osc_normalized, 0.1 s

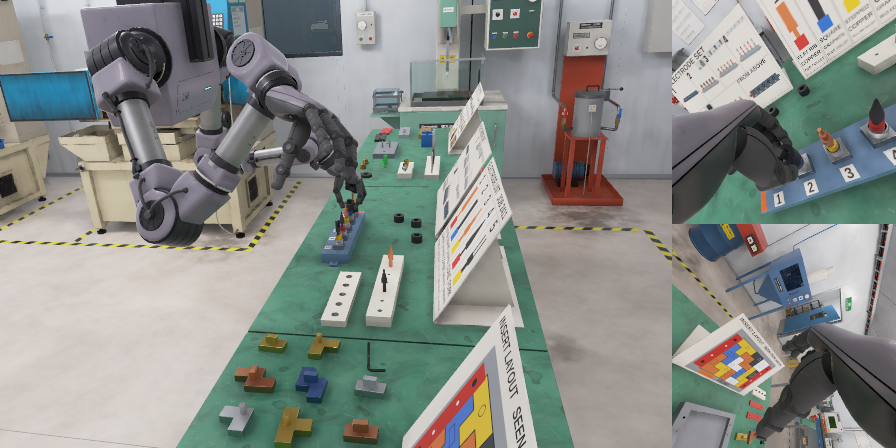R 483 -506 443, 2 -58 -82, 96 -23 19, 96, tips 15 -12 123, 26 105 124, 5 106 125, -16 106 122, -40 102 103. L 374 330 94, 0 0 -100, -99 -14 0, 24, tips 15 -25 124, 22 -64 125, 5 -65 125, -12 -43 56, -28 -40 51. Base. Camera 670 -1210 666, -20 90 -38, 98 19 -6

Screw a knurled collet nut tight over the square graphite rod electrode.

[0.000, 0.000, 0.000, 0.000, 0.000, 0.000, -1.00, 0.000, 0.000, 0.000, 0.000, 0.000, 0.000, 0.000, 0.000, 0.000, 0.000, 0.000, 0.000, 0.000, 0.000, 0.000, 0.002, -0.001, -0.033, 0.000, 0.000, 0.000, 0.80, 0.000, 0.000, 0.000, 0.000, 0.000, 0.000, 0.000, 0.000, 0.000, 0.000, 0.000, 0.000, 0.000, 0.000, 0.000, 0.000, 0.000, 0.000]
